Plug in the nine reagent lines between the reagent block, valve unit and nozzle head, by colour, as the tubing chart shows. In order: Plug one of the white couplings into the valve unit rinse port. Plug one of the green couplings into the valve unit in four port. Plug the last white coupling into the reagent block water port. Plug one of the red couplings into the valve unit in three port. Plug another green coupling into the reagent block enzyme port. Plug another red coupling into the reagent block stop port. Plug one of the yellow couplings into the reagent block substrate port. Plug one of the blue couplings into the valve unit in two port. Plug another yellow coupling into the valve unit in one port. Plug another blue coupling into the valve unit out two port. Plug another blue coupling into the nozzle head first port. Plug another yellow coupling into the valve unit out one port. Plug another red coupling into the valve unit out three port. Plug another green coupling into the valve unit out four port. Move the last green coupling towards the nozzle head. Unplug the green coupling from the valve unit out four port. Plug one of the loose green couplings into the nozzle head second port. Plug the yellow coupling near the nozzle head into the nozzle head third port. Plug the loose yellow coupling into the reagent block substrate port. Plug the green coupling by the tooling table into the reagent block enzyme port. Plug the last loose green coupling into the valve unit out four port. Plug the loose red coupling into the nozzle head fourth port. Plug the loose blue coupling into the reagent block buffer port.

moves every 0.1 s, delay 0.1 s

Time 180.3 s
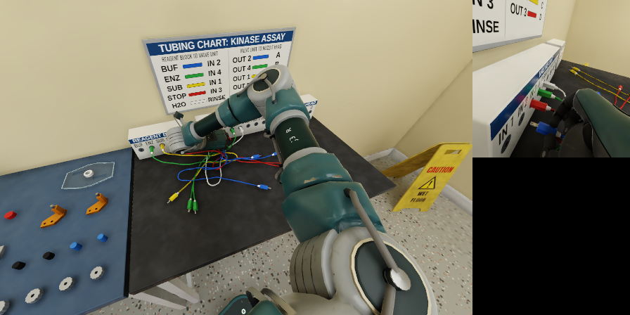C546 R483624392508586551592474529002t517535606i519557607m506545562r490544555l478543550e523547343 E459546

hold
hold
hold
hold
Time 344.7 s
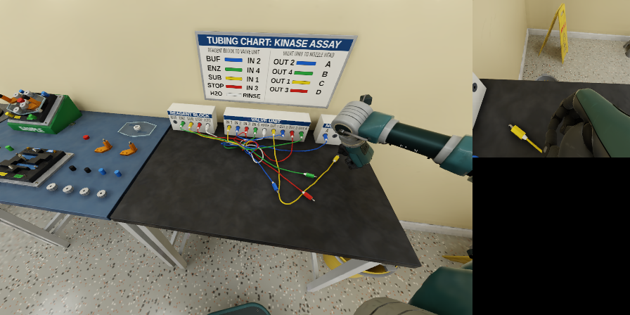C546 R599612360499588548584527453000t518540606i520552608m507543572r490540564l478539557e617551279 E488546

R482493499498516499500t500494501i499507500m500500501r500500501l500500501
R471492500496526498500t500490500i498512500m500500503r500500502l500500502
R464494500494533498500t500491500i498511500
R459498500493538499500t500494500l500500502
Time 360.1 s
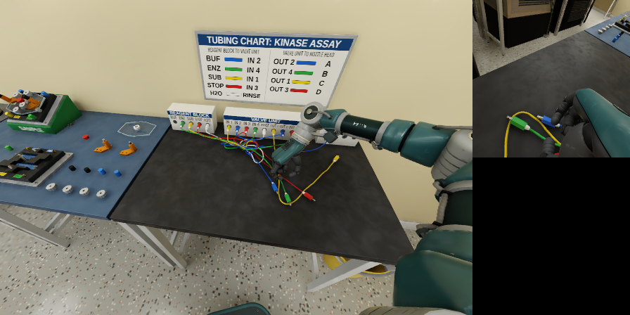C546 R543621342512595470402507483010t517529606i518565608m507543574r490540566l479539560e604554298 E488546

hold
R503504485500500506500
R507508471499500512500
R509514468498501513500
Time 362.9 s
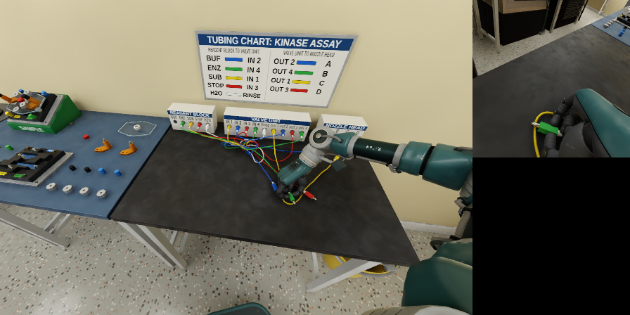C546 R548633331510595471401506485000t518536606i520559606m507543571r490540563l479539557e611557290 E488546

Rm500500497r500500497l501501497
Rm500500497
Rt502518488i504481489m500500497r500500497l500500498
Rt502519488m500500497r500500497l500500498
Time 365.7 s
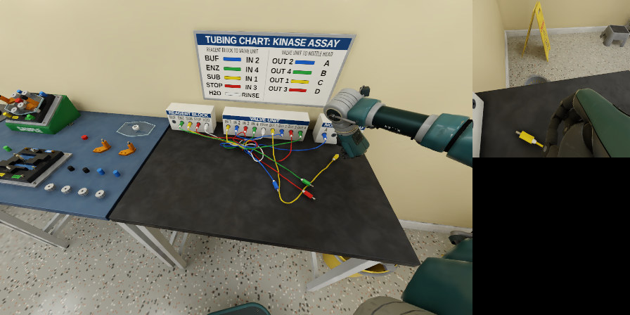C546 R602611368502587548580528447000t518541604i520551605m507545562r490543556l478542550e613547286 E488546

R514512513503477501500t499501502i499500503
Rt500500501i499500501r500499508
Rt502511494i502491495m500501500r500501501l500500501
Rt503517489i503485490m500500497r500500497l500500497
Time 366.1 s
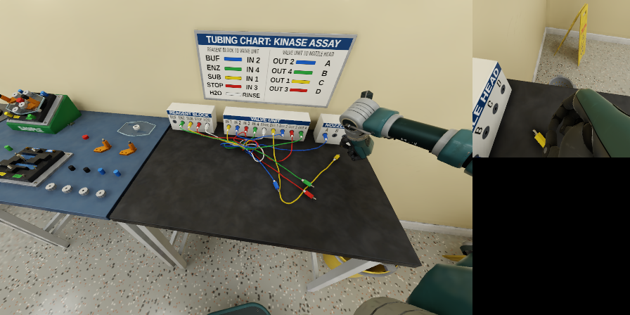C546 R606614372491586550589529465000t517540606i519551607m507543573r490540565l479539559e616550281 E488546

Rt502512493i502490494m500500497r500500497l501500497
R499499499t501507495i501494496m500500498
R494496497499506499500t501504496i501497497
R487493495499514499500t501496500i500506499m499500501r500500502l500500501
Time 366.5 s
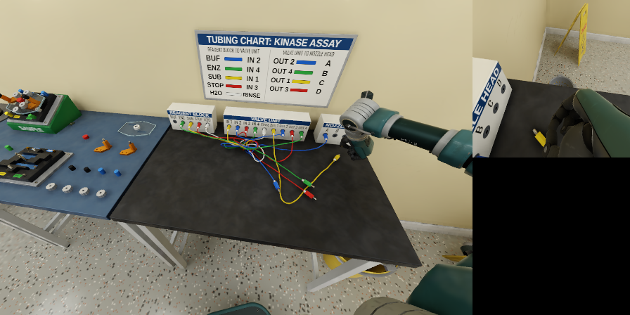C546 R605614372493587550588529462000t517541606i519551607m507543570r490540562l479539556e615549282 E488546

R477490492498523498500t500489500i498514501m499500502l500500502
R470489489496531498500t500488502i498514502m500500504r500500502
R465490489495536499500m500500502r500500502l500500502
R464493489494539499500t500497500m500500502
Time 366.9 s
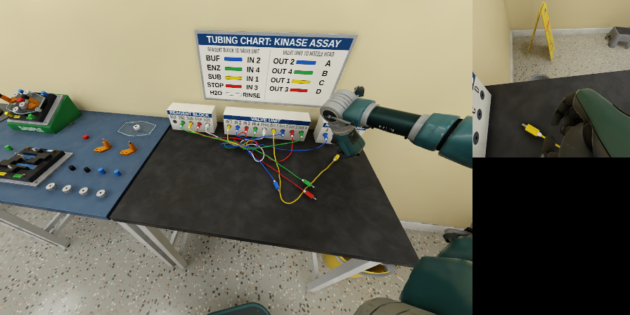C546 R595610368515589544565525428010t518529607i518565608m506543573r490540565l479539558e606546295 E488546

R464496488494540500500e466496536
R463499487494541501500e468498530
R463503487495541502500e471503526
R463507488495540502500i500499500e474505521
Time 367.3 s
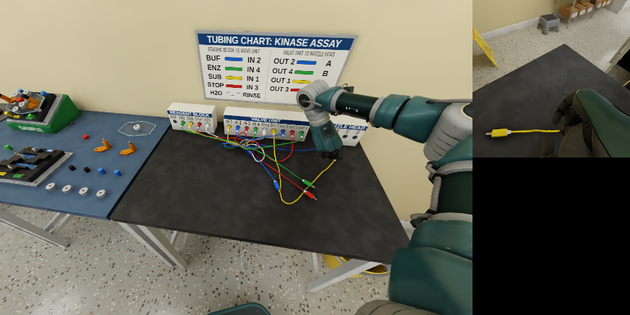C546 R580610362534592521514517402011t518529606i518566608m506543574r490540566l479539559e594545307 E488546

R464510488495540503500e479507516
R465513488496541504500e486510511
R467516488497539505500
R469518489498536505500
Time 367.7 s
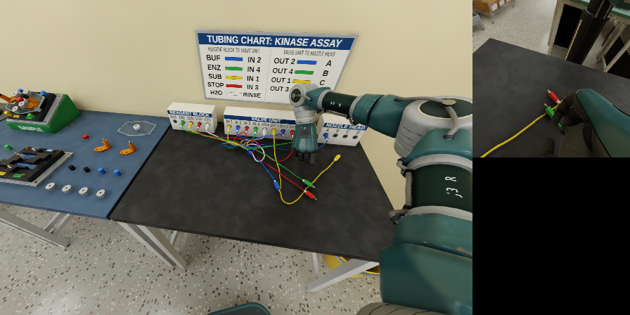C546 R566615356535594495457511410010t518529606i518565608m506543574r490540566l479539559e588548312 E488546

R475516491498530504500
R482512493499522503500
R489508495500512502500
R495503497500505502500
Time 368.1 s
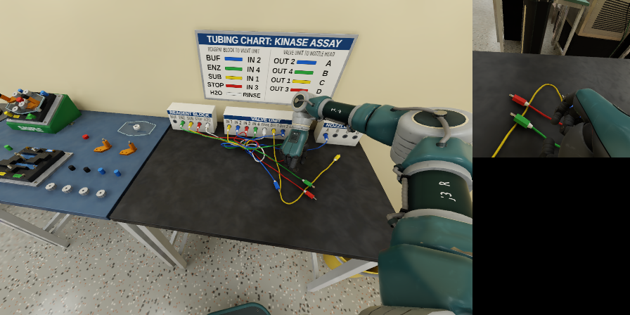C546 R558621353527594482430507429010t518529606i518565608m506543574r490540566l479539559e589552311 E488546

hold
hold
R506503491501502500500
R513508483501504500500
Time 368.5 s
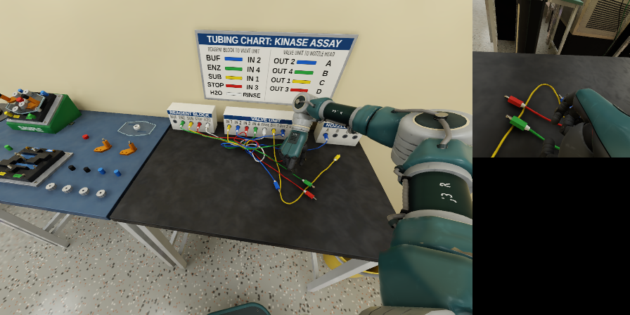C546 R558621352526595482429506430010t518529606i518565608m506543574r490540566l479539559e591553310 E488546

R518512478501505500500
R517515478501505500500
R511517485
R503517494
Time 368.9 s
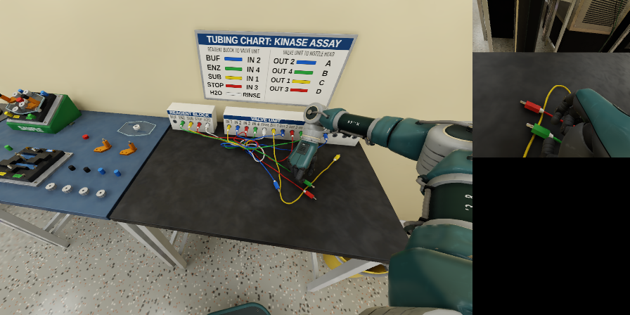C546 R565628345525595481424507435010t518529606i518565608m506543574r490540566l479539559e599555303 E488546

R499514499500501500500
R499510499
R500505498500500500500
hold
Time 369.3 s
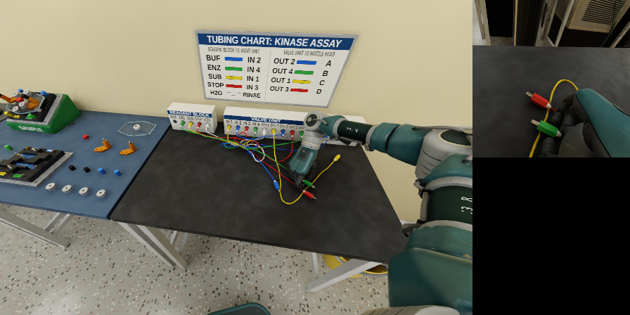C546 R565632344524595481424507436010t518529606i518565608m506543574r490540566l479539559e599556304 E488546

R500502499t500501500
hold
Ri499500500
hold
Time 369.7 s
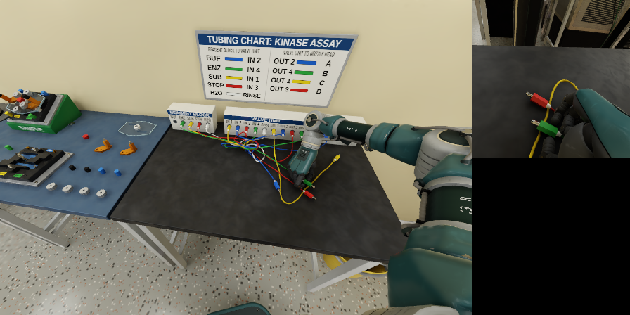C546 R565632345524595481424506436009t518529606i518565607m506543574r490540566l479539559e599557304 E488546

hold
hold
hold
Rt500505501i500496501
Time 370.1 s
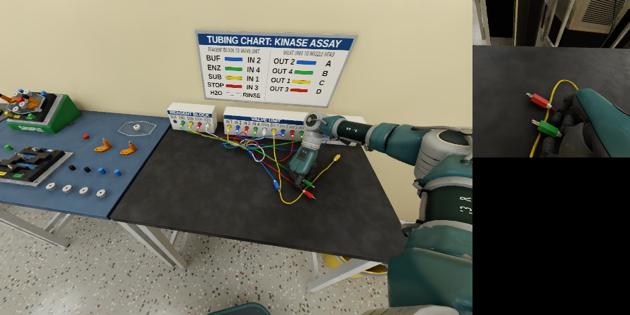C546 R565632344524595481424506435009t518530606i518565607m506543574r490540566l479539559e599557304 E488546

R500502499
Rt500504500
Ri501495500
Ri501495500
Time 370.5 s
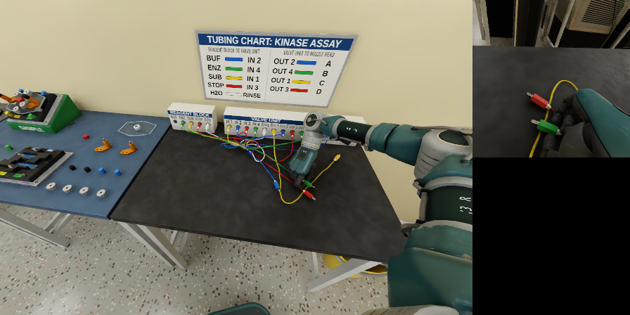C546 R565632345524595481424506435004t518534607i518563608m506543574r490540566l479539559e599557304 E488546

Rt500497500i500499500
Rt501507496i501492496m500500498r500500499l500500499
Rt502516491i503485491m500500497r500500497l500500497
Rt502520488i504481488m500500497
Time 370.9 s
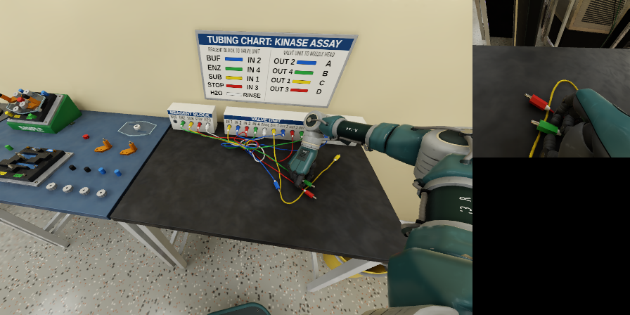C546 R565632345524595481424506435000t518536605i518559606m506543572r490540564l479539558e599557304 E488546

Ri504482490m500500497r500500497l501501497
Rt502517490m500500497r500500497l501501498
Rm500500497l501501498
Rt503518489m500500497r500500497l500500498
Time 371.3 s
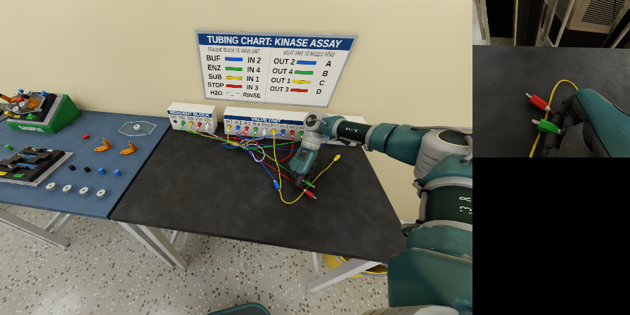C546 R565632344524595481424506435000t518537605i519559606m506543569r490540561l479540555e599557304 E488546

Ri504482490m500500497l500500498
Rm500500497r500501497l500500498
hold
Rm500501498l500501498
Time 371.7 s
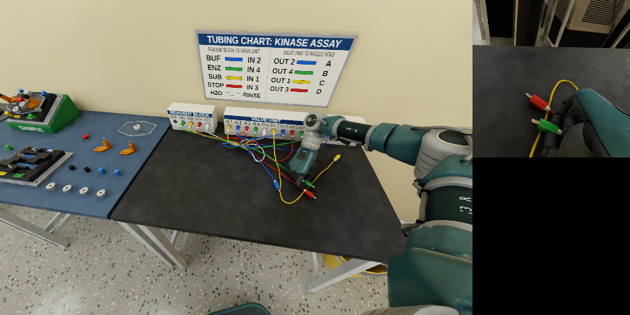C546 R565632344524595481424506435000t518537606i519559606m506543565r490541557l479540552e599557304 E488546

Rm500501498r499501499
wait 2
R501495499m500501499r500501499l500501500
R501487499501499499500
R504476501501494499500
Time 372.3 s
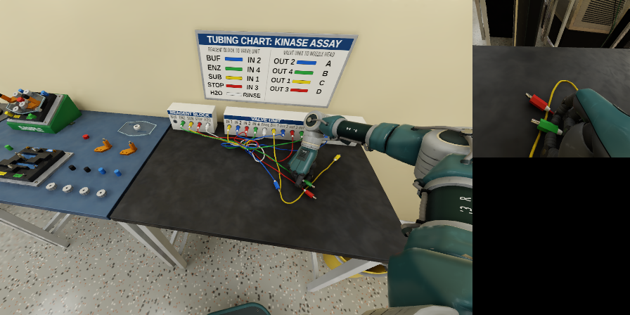C546 R565631344524595481424506435000t518537606i519558606m506545563r490542556l478542551e599556303 E488546

R507467502501487498500t502515490i503485492r500501499e496484504
R514464505501475497500t501511494i502489495m500500499l500500499
R521467508502465495500t501509495i502490496r500501499
R525472510502460495500t501512494i502489495
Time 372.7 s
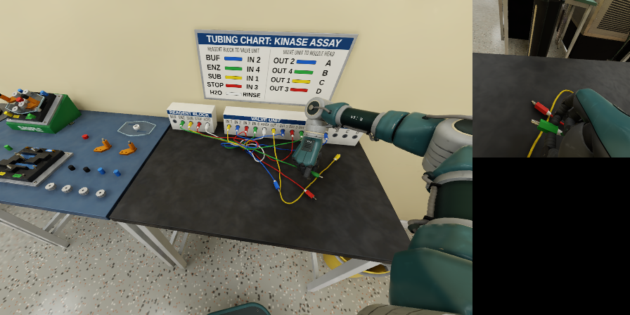C546 R570618347531595490444510418001t517536606i518558606m506545562r490543556l478542550e598548304 E488546

R527476509503459495500t502514492i502487493m500500501
R528481508504459495500t503516490i503485492l501500501
R529486508505459496500t504518488i501484490
R530491508505459497500t506521487i499484491
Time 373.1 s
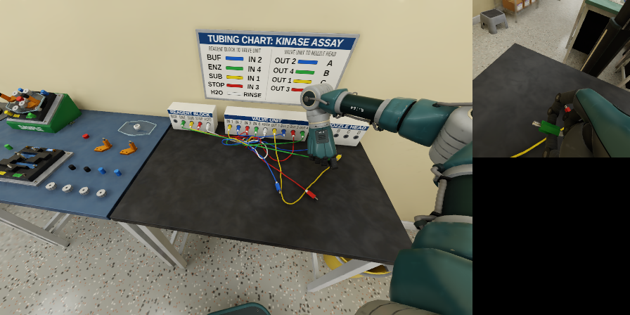C546 R581608352535592516502517401001t515535606i521556606m506545562r490543555l478542550e601544301 E488546

R532494508505459498500t506523485i502485491e522496475
R533499507505459499500t506523485i503485492e526500469
R535504507505459500500t504523484i503485490e528507465
R537509506506460501500
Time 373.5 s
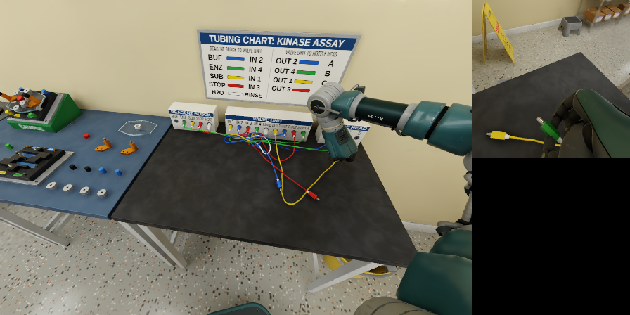C546 R592607358518590540558523422003t519532609i519554605m506545563r490543555l478542551e611544289 E488546

R536512507506460502500
R527516510505461503500t501518489i502488493
R518518516504466502500t501516491
R508515520503478501500t498500503i499500504m500498512r500497511l501497509
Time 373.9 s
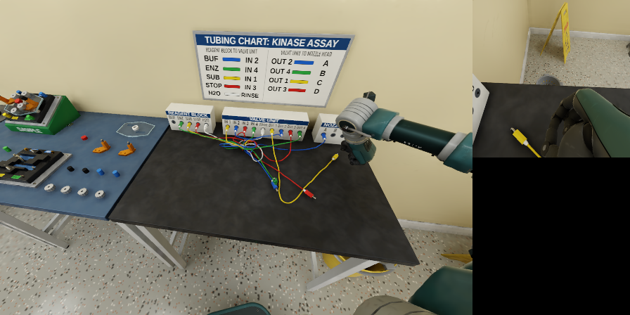C546 R603613364490587549589529466000t519542604i520551604m506545563r490543555l478542551e618552275 E488546

R502508513t498499501i499501502
R499502504t500508495i501494497m500500507r500498506l500498505
Rt502518488i503486490m500501498r500501498l500501498
Rm500500497r500500497l501500497
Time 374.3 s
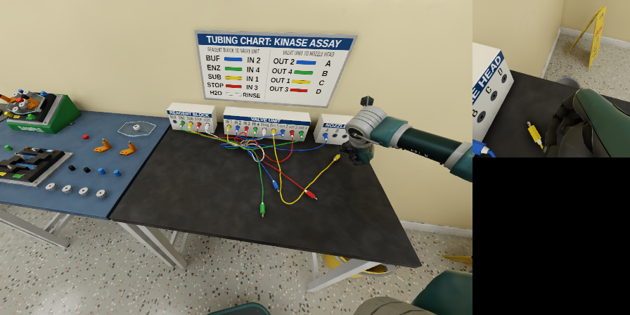C546 R605616368483586548593530479000t518541605i520552606m506543573r490540565l479539558e619552275 E488546

Rt502512493i502489494m500500497r500500497l501501497
R499499499t501507495i501493496m500500498r500500498l500500498
R493497496500506499500t501504496i501496497
R485494493499515499500t500496500i500505500m500500502r500500502l500500502
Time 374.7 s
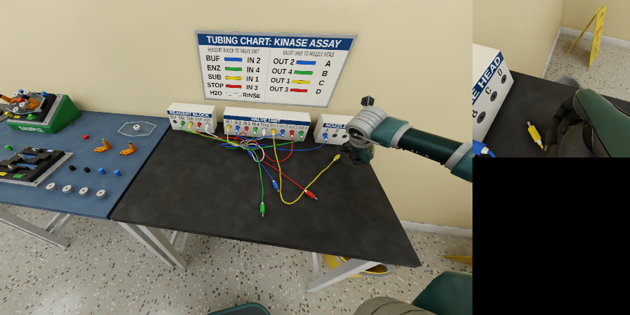C546 R605616368484586549593530478000t518542606i519552607m507544569r490541561l479540555e618552275 E488546

R474491489498525499500t500488502i499513501m500500505r500501504l501499503
R466489486497533499500t499487501i498514502r500500504l501498503
R460489484496538498500t500490501l500499502
R459491483496541498500t500496500i499503501r500500502e469486542
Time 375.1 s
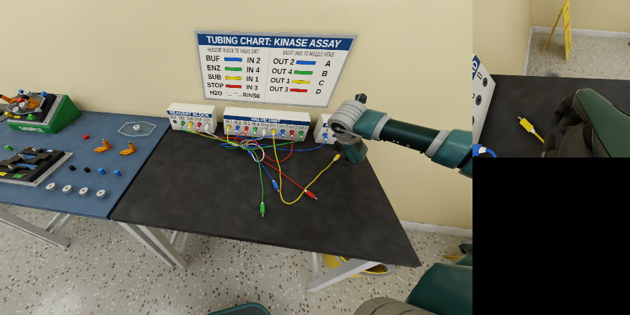C546 R594612363505587549577528443009t517530606i518565608m507544573r490541565l479538558e611547289 E488546

R458493483496543499500r500500501l500501501
R459494483496543500500i500499500
R459496482495543501500t500501500
R459498482496542502500e475496522
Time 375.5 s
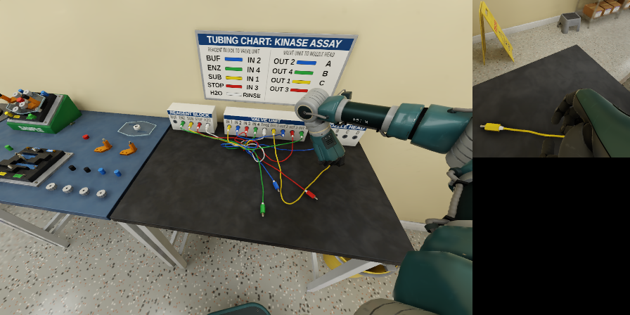C546 R578609356532589532530522407012t517528607i518566608m507544574r490541566l479539559e598545303 E488546

R459500483496542503500i500499500e479495517
R459501483497543503500e485499512
R459504483497543504500
R459506483498543504500
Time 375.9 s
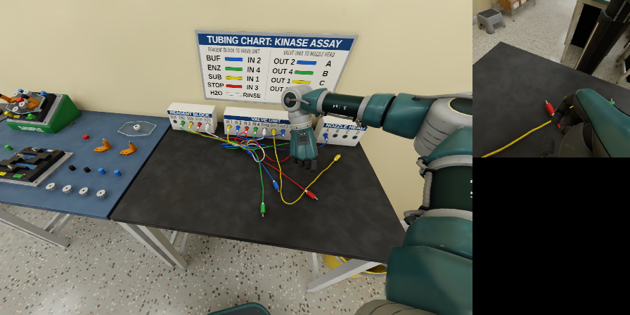C546 R561610348541591504470518406010t517529607i518565608m507544574r490541566l479539559e592544308 E488546

R460507483498543504500
R460509483499543505500
R461511483500543505500
R462512483500542505500
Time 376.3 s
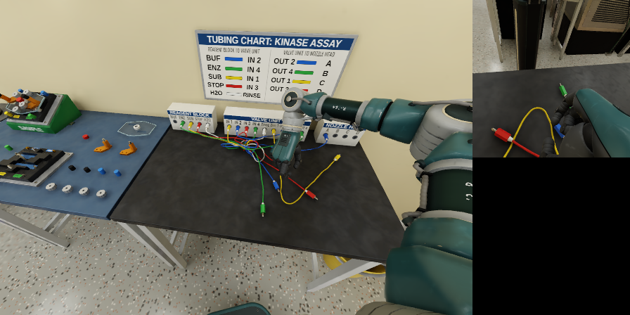C546 R544613340531593480421513441010t517529607i518565608m507544574r490541566l479539559e596548305 E488546

R464513484501540505500
R466513485502537505500
R472512487502530504500
R479509490501523504500
